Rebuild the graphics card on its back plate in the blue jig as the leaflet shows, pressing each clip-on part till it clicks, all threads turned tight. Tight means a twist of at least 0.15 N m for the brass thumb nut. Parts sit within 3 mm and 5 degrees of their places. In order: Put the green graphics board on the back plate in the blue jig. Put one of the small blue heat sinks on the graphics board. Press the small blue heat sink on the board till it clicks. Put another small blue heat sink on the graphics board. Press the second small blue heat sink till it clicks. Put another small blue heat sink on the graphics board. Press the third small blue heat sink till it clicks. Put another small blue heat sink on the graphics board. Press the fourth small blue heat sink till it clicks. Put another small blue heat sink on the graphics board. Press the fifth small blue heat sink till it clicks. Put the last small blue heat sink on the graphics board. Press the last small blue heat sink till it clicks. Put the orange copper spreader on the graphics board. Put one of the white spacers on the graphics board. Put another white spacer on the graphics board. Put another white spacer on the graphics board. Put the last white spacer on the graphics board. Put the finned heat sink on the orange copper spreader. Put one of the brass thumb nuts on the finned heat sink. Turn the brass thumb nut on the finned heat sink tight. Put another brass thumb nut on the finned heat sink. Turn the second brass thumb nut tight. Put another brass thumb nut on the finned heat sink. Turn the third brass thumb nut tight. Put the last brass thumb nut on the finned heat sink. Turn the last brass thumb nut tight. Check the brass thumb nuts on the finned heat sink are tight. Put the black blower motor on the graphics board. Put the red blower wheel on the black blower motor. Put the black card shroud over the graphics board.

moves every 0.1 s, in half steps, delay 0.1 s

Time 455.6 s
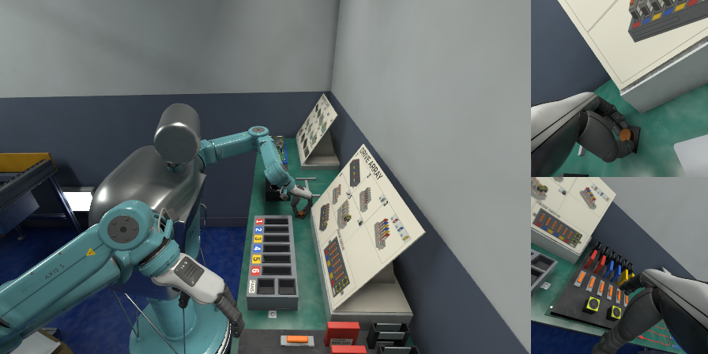C531 R470615320500600500593500463096t515488623i521606624m504606625e388599300 L531671462500600500405500470017t516474624i524441625m506442625e487616525

Lt501488497i499508497
L500500500
L500486500e501486497
L500466500e499476498
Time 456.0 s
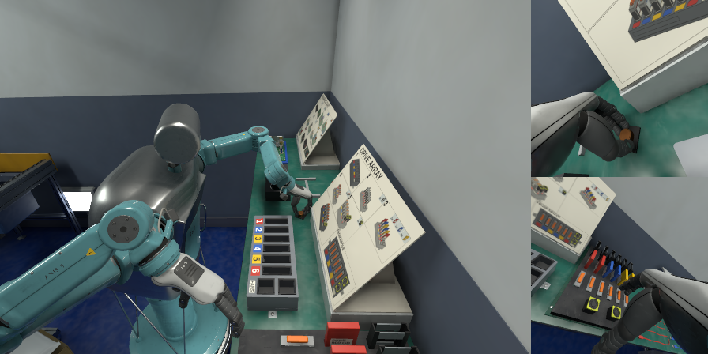C531 R470615320500600500593500463096t515488623i521606624m504606625e388599300 L530671462500600500405500470017t516474624i525442625m507443625e487616525

L500438500e497466499
L498420505500498500500e493460504
L497420529500496500500
L492434554500494500500
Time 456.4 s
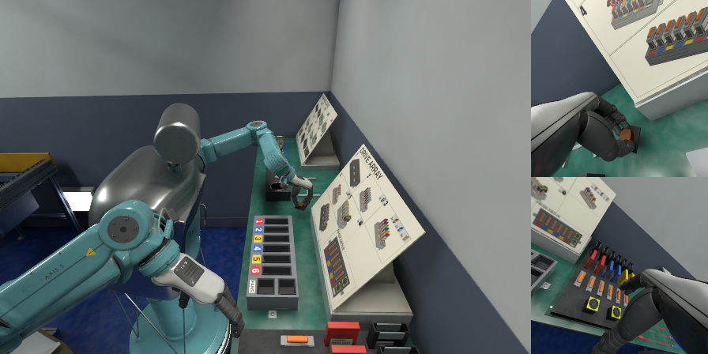C531 R470615320500600500593500463096t515488623i521606624m504606625e388599300 L530655464500600500405500469017t515474624i525442625m507443625e485608527

L486462582500492500500
L483486597500490500500
L479498608501490502500e430506574
L480500609501488502500e426510570
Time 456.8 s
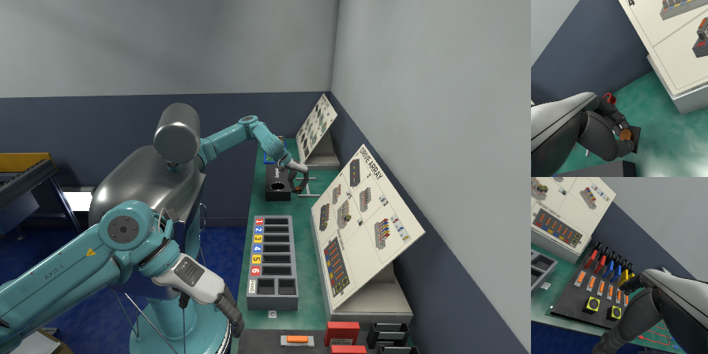C531 R470615320500600500593500463096t515488623i521606624m504606625e388599300 L527651480500600499407500463017t515474624i525442625m507443625e477608537

L480500609500488500500e420512564
L480502609500488500500e416514559
L480500609500488500500
L480500609503488501500t502487497i498507498m499505498
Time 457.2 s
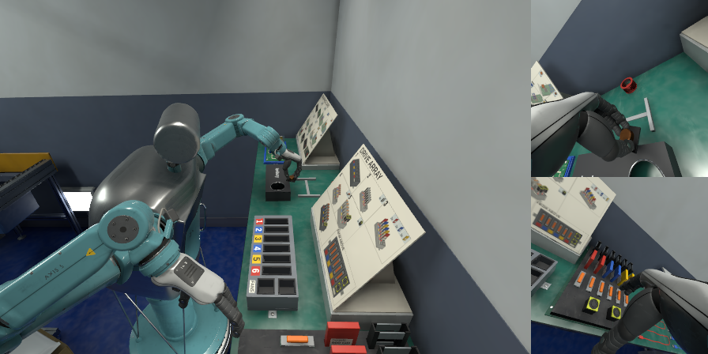C531 R470615320500600500593500463096t515488623i521606624m504606625e388599300 L522651506500600499411499455017t515474624i525442625m507443625e456611554

L480500609503490501500
L480500609500490500500
L480500609500488500500
L480500609500488500500
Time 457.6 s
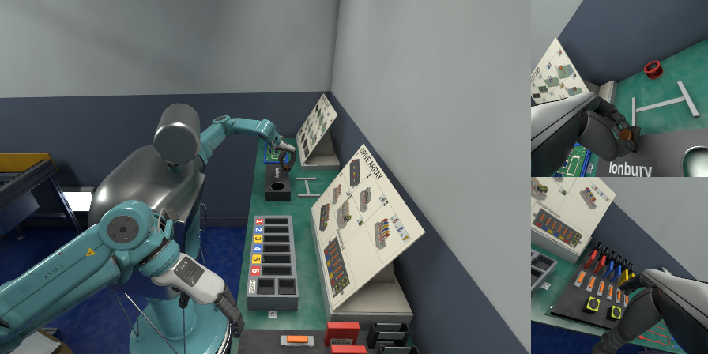C531 R470615320500600500593500463096t515488623i521606624m504606625e388599300 L519651526500600499414500449017t516474624i524442626m506443625e443614559

L480500609500488500500
L480500609502488499500
L480500609502488499500
L480500609500488500500
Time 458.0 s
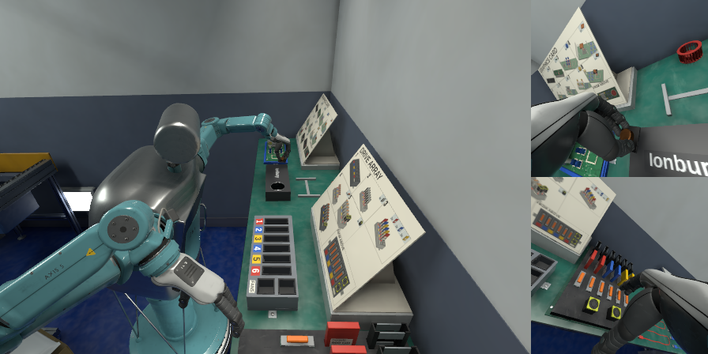C531 R470615320500600500593500463096t515488623i521606624m504606625e388599300 L515651549500600500419500442017t516474624i524442626m506443625e429617562

L480500609500488500500
L480500609502488499500e474510502
L481502607503490501500e480510501
L483508601502490499500e485506501
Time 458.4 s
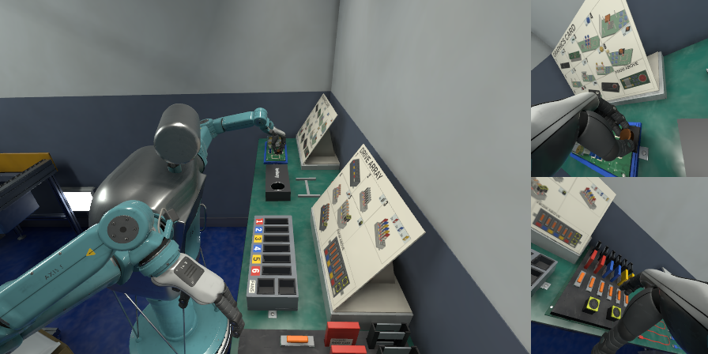C531 R470615320500600500593500463096t515488623i521606624m504606625e388599300 L510651575500600500424499435017t516474624i524442626m506443625e420619562

L485530584500492500500e486506503
L487554563500494500500
L495558534502496499500
L497548513
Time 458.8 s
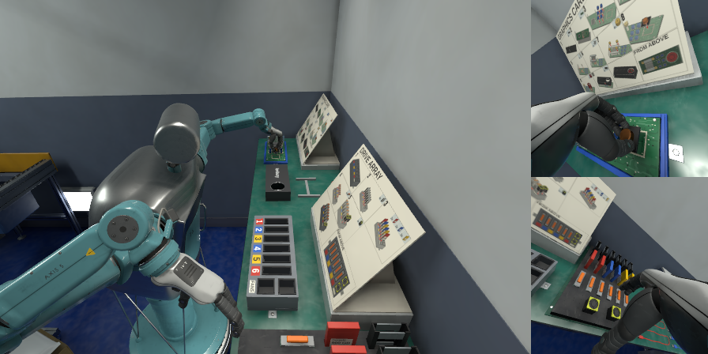C531 R470615320500600500593500463096t515488623i521606624m504606625e388599300 L508658588499600499427499431017t516474624i524442626m506443625e418620562

L498526501
hold
hold
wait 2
L504510503497498499500
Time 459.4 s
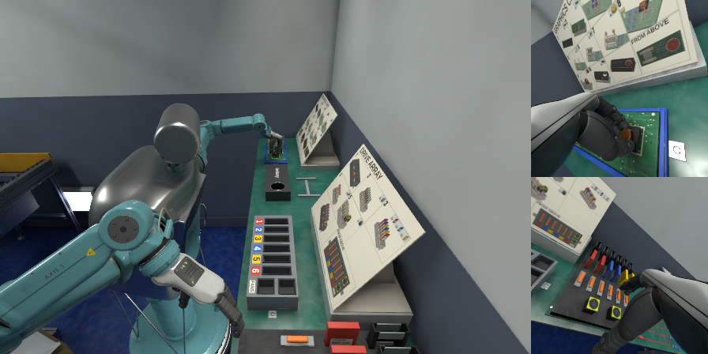C531 R470615320500600500593500463096t515488623i521606624m504606625e388599300 L508663589500600500428500431017t516474624i524442626m506443625e417620562

L505518504495498498500
L505520504
L501516502
L500514500
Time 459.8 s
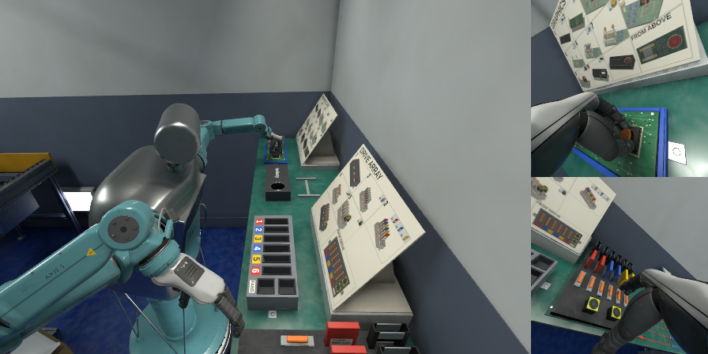C531 R470615320500600500593500463096t515488623i521606624m504606625e388599300 L508666589501600498428499430017t516474624i524442626m506443625e418620562

L500516500
L500522500
L500528500
L498528501t501487497
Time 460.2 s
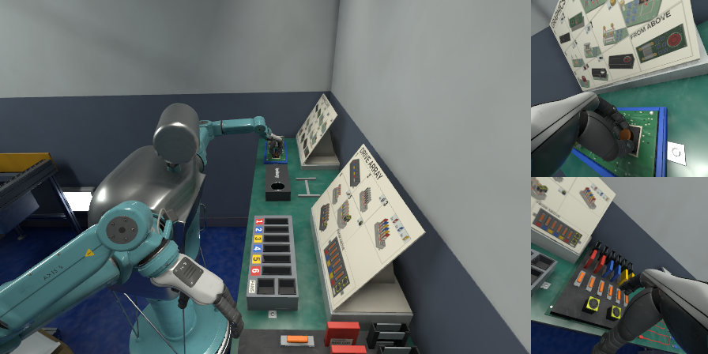C531 R470615320500600500593500463096t515488623i521606624m504606625e388599300 L509667589502600498428500430016t515474624i524443625m506443625e418620562

L498528501
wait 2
L498518501
L498510501
L499504498
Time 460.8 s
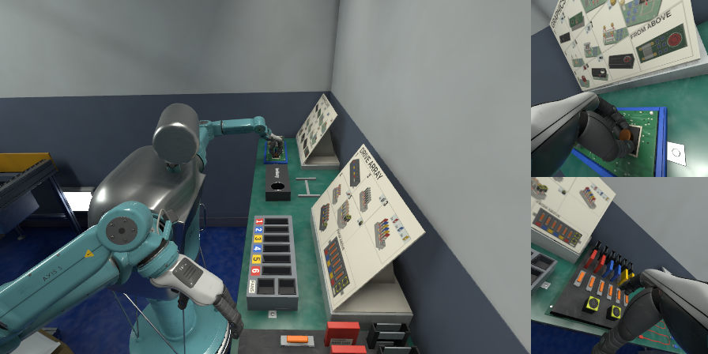C531 R470616320500600500593500463096t515488623i521606624m504606625e388599300 L509667590502600498428500430016t515474624i524443625m506443625e418620562

L499498498
L500496500
L500494500
hold
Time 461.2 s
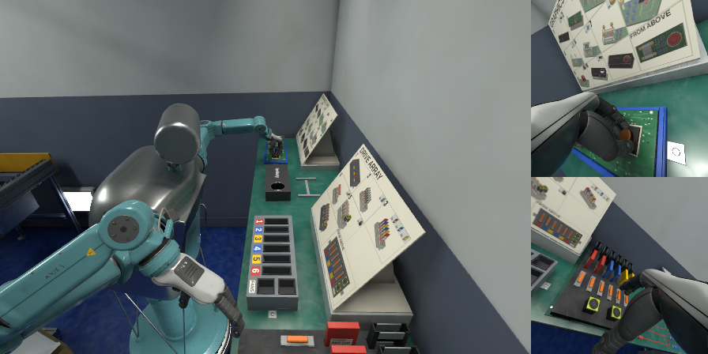C531 R470615320500600500593500463096t515488623i521606624m504606625e388599300 L508667589501600498428499430017t515474624i524442625m506443625e418620562

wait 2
L500498500t500494499i499503499m500503499
L500500500t500501500i500501500m500501500
Li500499500m500499500
L500496500t500501500i500498500m500498500
L500482500t500502500i500498500m500497500
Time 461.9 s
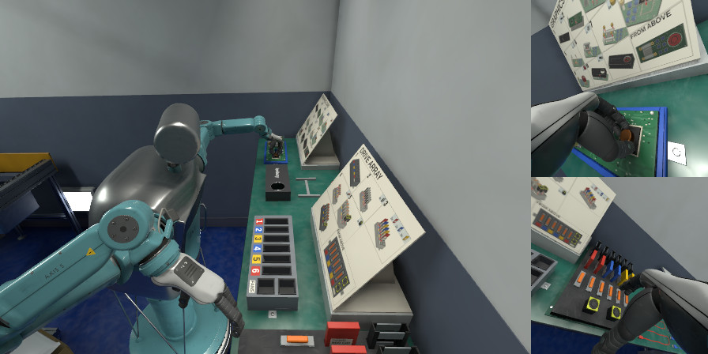C531 R470615320500600500593500463096t515488623i521606624m504606625e388599300 L508666590501600498428499430020t515476624i524441626m506442625e418620562

L499464498t500502500i500497500m500497500
L501446497t500507500i500488500m500488500
L503438494500498500500t500511500i500483500m500483500
L513450477t500515500i499480500m500480500
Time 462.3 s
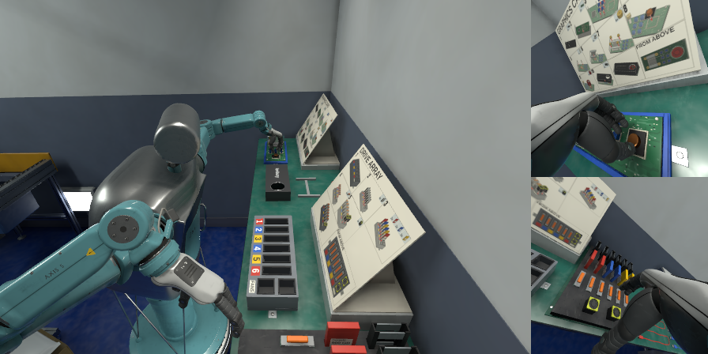C531 R470615320500600500593500463096t515488623i521606624m504606625e388599300 L509658589501600498428499430031t515480624i524434626m506435625e418619562

L525472453500496500500t500517500i499481500m500481500
L541490427501494502500t500511500
L551498411501494502500t500505500
L558500398500494500500t500499500
